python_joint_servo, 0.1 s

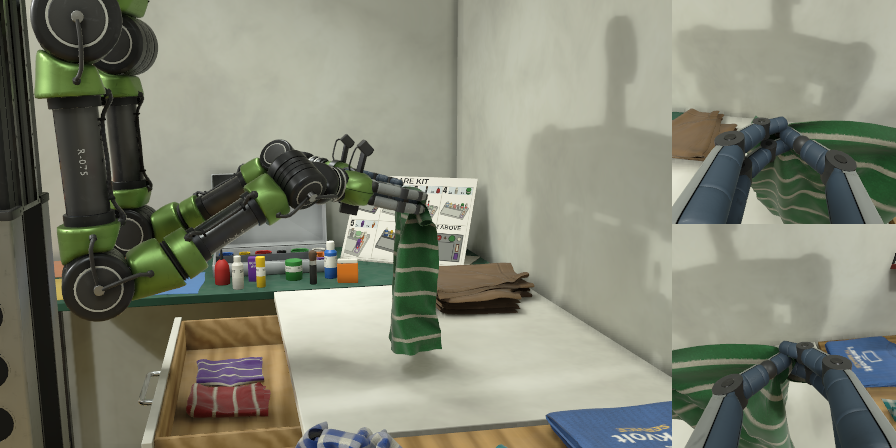R joints -12 -6 125 39 -49 65, 609 -85 1145, 97 0 -24, 0 -100 0, 0, tips 0 -1 142, 12 3 146, -12 10 144. L joints -11 -6 126 40 -49 64, 609 89 1147, 97 0 -24, 0 -100 0, 0, tips 0 4 144, 12 -5 146, -12 3 144. Torso joints 699. Base. Camera 292 -1324 1326, 14 98 -17, 99 -14 -2
right.servo_j([-0.210, -0.098, 2.182, 0.682, -0.849, 1.135])
right.gripper.move(0.000)
right.move_thumb(0.000, -0.001, 0.142)
right.move_index(0.012, 0.003, 0.146)
right.move_middle(-0.012, 0.010, 0.144)
left.servo_j([-0.191, -0.103, 2.191, 0.701, -0.860, 1.118])
left.gripper.move(0.000)
left.move_thumb(0.000, 0.004, 0.144)
left.move_index(0.012, -0.005, 0.146)
left.move_middle(-0.012, 0.003, 0.144)
torso.move(0.699)
base.move(0.000, 0.000, 0.000)

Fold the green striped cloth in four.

right.move_thumb(0.000, 0.023, 0.126)
right.move_index(0.012, -0.020, 0.132)
right.move_middle(-0.012, -0.009, 0.135)
left.gripper.move(0.001)
left.move_thumb(0.000, -0.025, 0.124)
left.move_index(0.012, 0.021, 0.131)
left.move_middle(-0.012, 0.022, 0.132)
